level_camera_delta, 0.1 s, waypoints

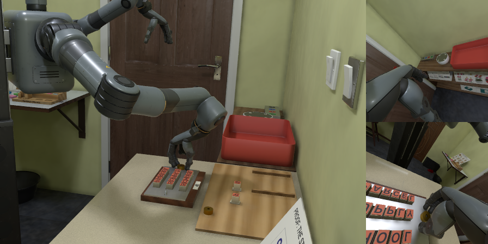R 17 465 1176, 2 100 0, -78 1 63, 32, tips 17 22 123, 26 71 124, 6 71 125, -13 40 67. L -104 92 1685, 0 100 0, -83 0 -55, 96, tips 17 13 122, 29 -106 123, 6 -107 125, -18 -107 121. Camera 506, 1 26 97, 100 -5 0

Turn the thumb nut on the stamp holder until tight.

R500500501499490501501t500500500i500499500m500500500r500500500 L500500500500500500500
